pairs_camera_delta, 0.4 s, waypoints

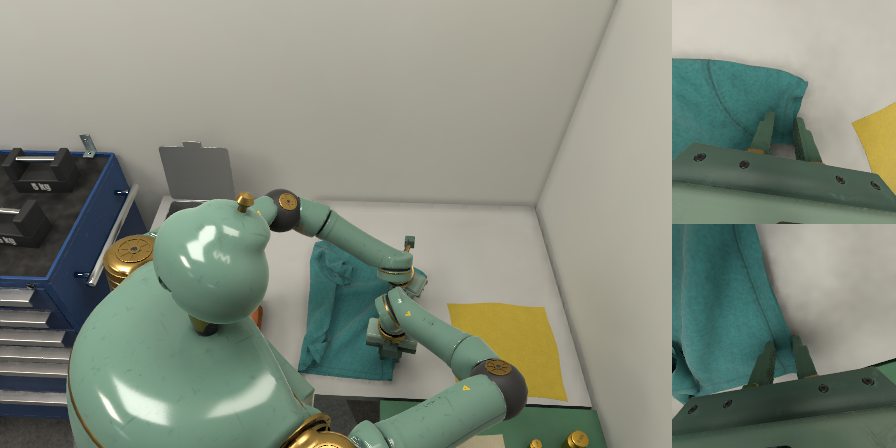R 127 310 1218, 2 65 76, 98 15 -15, 25. L 190 164 1357, 27 33 90, 82 41 -40, 27. Base. Camera 1131, -1 -68 -74

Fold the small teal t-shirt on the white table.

R: position x=+0 y=+4 z=+4 rotation rx=+0.2 ry=+0.0 rz=+0.0 | L: position x=+1 y=+1 z=+4 | base forward=+0 left=+0 turn_left=+0.0
